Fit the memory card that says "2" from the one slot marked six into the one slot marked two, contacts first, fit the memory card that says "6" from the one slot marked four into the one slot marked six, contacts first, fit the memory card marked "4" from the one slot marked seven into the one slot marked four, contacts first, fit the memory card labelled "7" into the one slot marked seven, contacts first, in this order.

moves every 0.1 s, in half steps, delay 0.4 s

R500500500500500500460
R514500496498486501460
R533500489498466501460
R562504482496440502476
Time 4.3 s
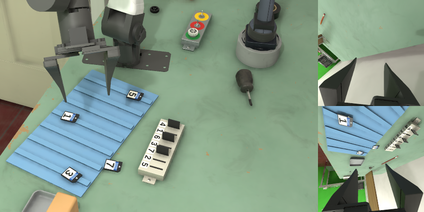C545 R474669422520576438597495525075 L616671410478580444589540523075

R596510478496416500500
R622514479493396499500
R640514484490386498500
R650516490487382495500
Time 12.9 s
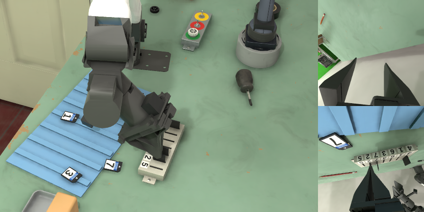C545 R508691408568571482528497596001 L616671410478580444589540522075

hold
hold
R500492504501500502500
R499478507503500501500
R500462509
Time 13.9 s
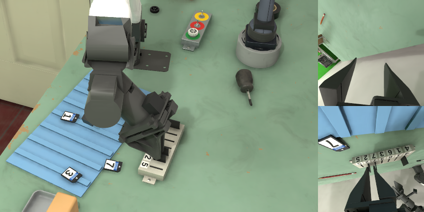C545 R509691410568572484528495596014 L616671410478580444589540522075

R526488585499504503504
R528504597499502503500
R524514586497502503500
R521520565493502503500
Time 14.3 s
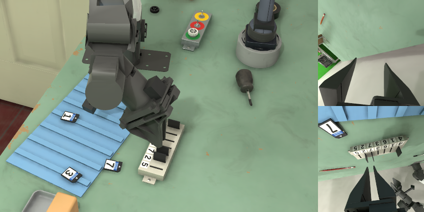C545 R509682411568571481529499596014 L616671410478580444589540522075

R515532546495502503500
R510548531501502502500
R503554521504504500500
R497552512504504500500
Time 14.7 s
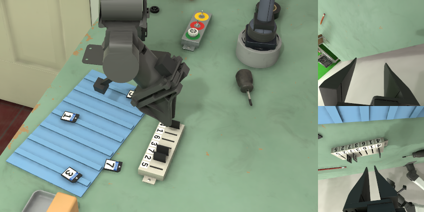C545 R514682424568571481528499596018 L616671410478580444589540522075

R494542507504504498500
R495532503
hold
hold
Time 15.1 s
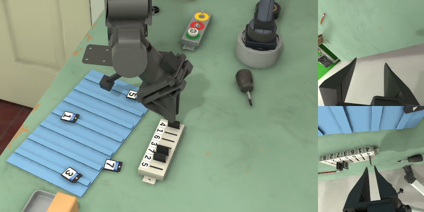C545 R515687430568571482528498596018 L616671410478580444589540522075

hold
hold
R499510503502500499482
hold
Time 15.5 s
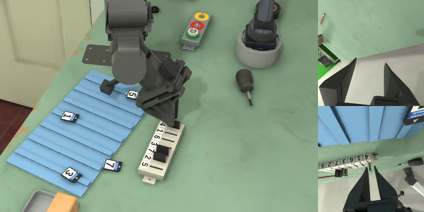C545 R515690430568571482529497596018 L616671410478580444589540522075

hold
hold
hold
hold
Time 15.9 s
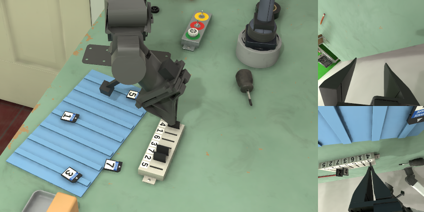C545 R515690430568571481529498596001 L616671410478580444589540522075

R496494506503500501500
R495478509
R497466512505498502500
R499456512
R497450499507496497500
R497454484510496493500
R490468460514498491500
R487482438513500490500
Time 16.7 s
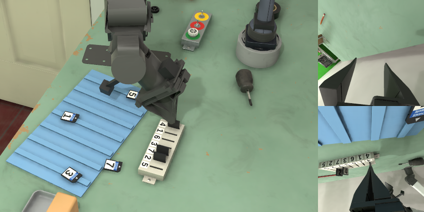C545 R514689430568571482529498596001 L616671410478580444589540522075

R488496435
R490508445
R495516474504498494500
R500520500506498495500
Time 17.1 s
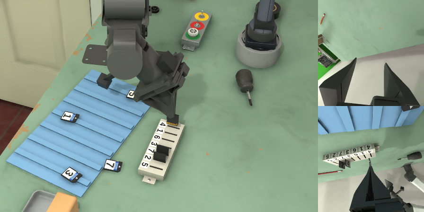C545 R513684427568571484529494596001 L616671410478580444589540522075

R502516510
R502512510
hold
hold
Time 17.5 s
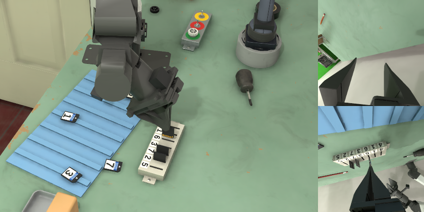C545 R511686421569571487529489595001 L616671410478580444589540522075

hold
hold
hold
R505508506502498495500
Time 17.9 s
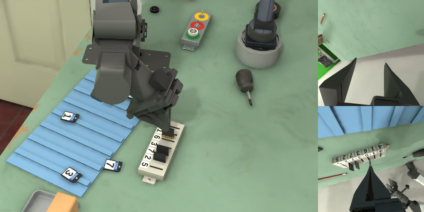C545 R512686421569571488529488595001 L616671410478580444589540522075

R508510507
R510514507504500494500
R510516507
R511518504
R509516500
R500508487500500496500
R493502475498500496500
R489502472
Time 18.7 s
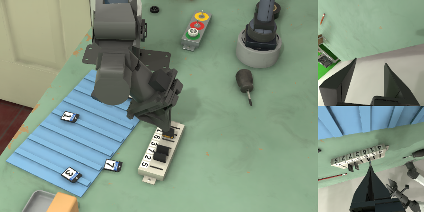C545 R512687422570570488529488595001 L616671410478580444589540522075

R488502470497500499500
R481506469489500505500
R474512472484500512500
R475516483482502517500
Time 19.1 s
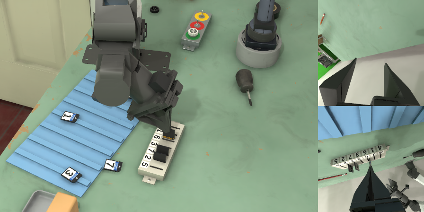C545 R512687422571570488529487595001 L616671410478580444589540522075

R474522492481502520500
R478530504480502523500
R479534512483502525500
R486530513487502519500
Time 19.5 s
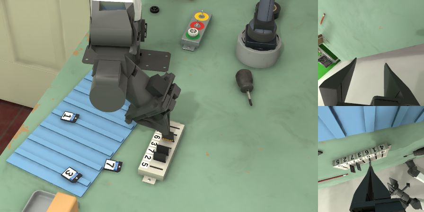C545 R511688420572569488529485594001 L616671410478580444589540522075

R492524510491502513500
R498516505494502507500
R500506500495502504500
R499506498497502503500
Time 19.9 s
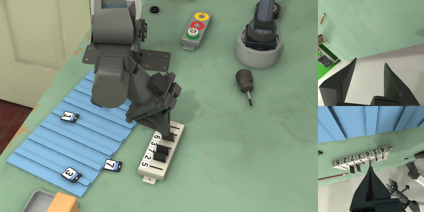C545 R511689421570570485529492595001 L616671410478580444589540522075

R499506498
hold
hold
R497506499497500503513
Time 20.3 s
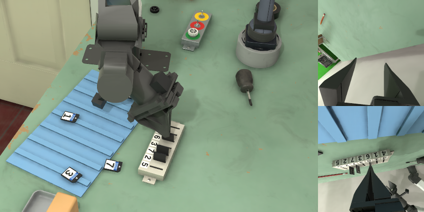C545 R512690421569570482528497596001 L616671410478580444589540522075

hold
R498506501497500503500
hold
R497498503499500503500
R499484507503498503500
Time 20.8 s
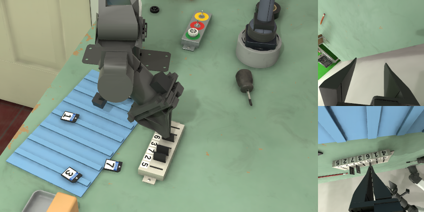C545 R512690421569570481529497596013 L616671410478580444589540522075

R495470504
R492456497499498503500
R488448475495500504500
R486454451492500506500
R486468436490502507500
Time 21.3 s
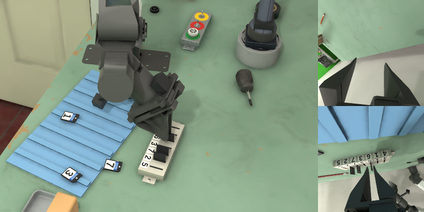C545 R512691421568570481529497596014 L616671410478580444589540522075

R482488423487502506500
R480514434494504505500
R482540462500504504500
R487548482503504505500
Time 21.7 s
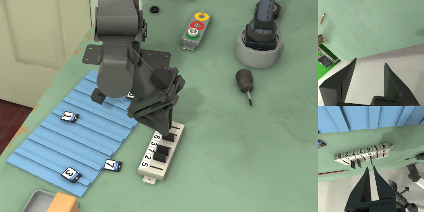C545 R512685419568571481529498596014 L616671410478580444589540522075

R491546495503502503500
R493542503503502503500
R493538510505502502500
hold
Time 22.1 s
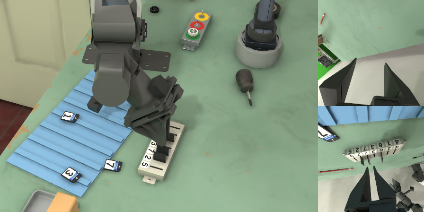C545 R510686413567571480530498595014 L616671410478580444589540522075

hold
hold
hold
R492514502503502501486
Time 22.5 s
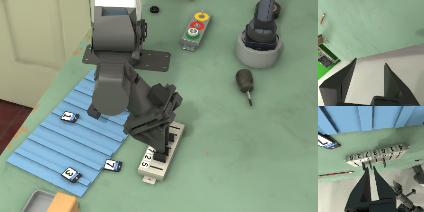C545 R510690413567571481530498595014 L616671410478580444589540522075

R493514503
hold
hold
hold
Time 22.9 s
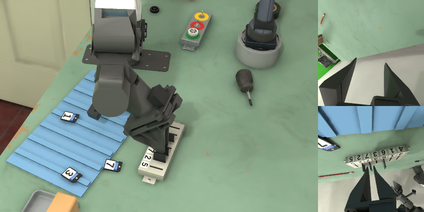C545 R510690412567571481530498595011 L616671410478580444589540522075

hold
R495496504503500503500
R498480505502496504500
R500464509
R501450513503496503500
R503432512503498503500
R506422517504502500500
R515430542510502498500
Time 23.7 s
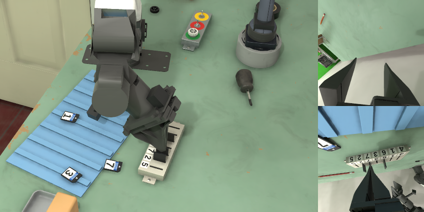C545 R510690412567571480530498595001 L616671410478580444589540522075

R526444565515502493500
R534464588518500492500
R539478599
R538498591514498491500
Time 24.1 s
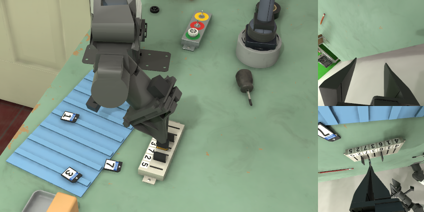C545 R510684413567571482529497596001 L616671410478580444589540522075

R531516576509498491500
R521536554510500493500
R510550535513502494500
R505552520
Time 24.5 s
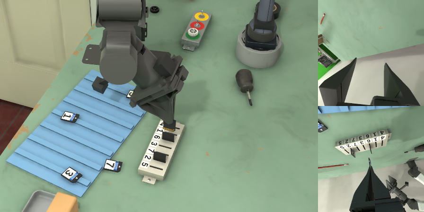C545 R514678420569571483528495596001 L616671410478580444589540522075

R502544510507502497500
R502534504
hold
hold
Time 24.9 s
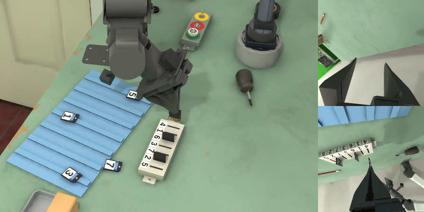C545 R516682429570571488528489595001 L616671410478580444589540522075

hold
hold
hold
hold
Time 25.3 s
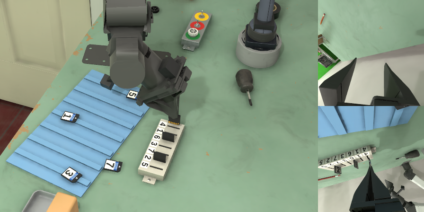C545 R516686430570571489528487595001 L616671410478580444589540522075

R504510505503500497500
R507512506503498497500
R508516507503496497500
R509520509
R504520509
R500518504503498497500
R499508494500500496500
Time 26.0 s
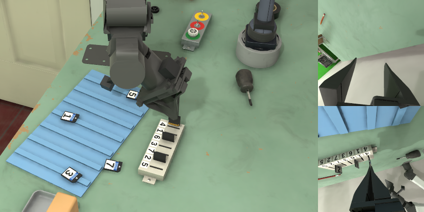C545 R516686429570571488528488595001 L616671410478580444589540522075

R498502486
R497502479
R493502475496500500500
R484510474490500507500
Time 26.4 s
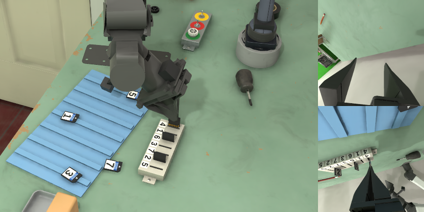C545 R516687429570571489528487595001 L616671410478580444589540522075

R476518480484502514500
R475520489482504517500
R474528501481504520500
R476532511483504521500
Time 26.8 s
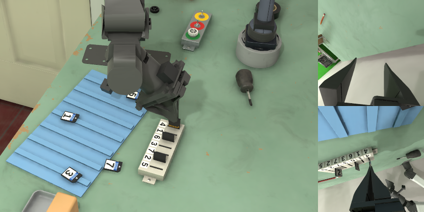C545 R515688429571570489529485595001 L616671410478580444589540522075

R479536521488504521500
R484532518491504518500
R491524513494502511500
R494516507497502508500
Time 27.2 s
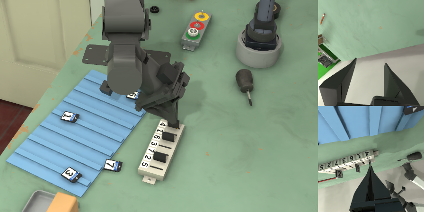C545 R515689429570570487529489595001 L616671410478580444589540522075

R497510503497502503500
R496508502
hold
hold
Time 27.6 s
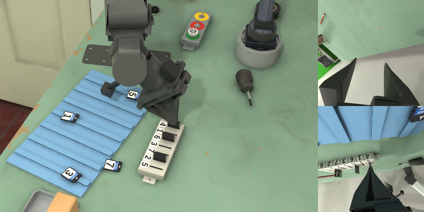C545 R515691430568571482528498596001 L616671410478580444589540522075

R495510503500502504513
hold
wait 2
R496500506503502503500
R496486511505500502500
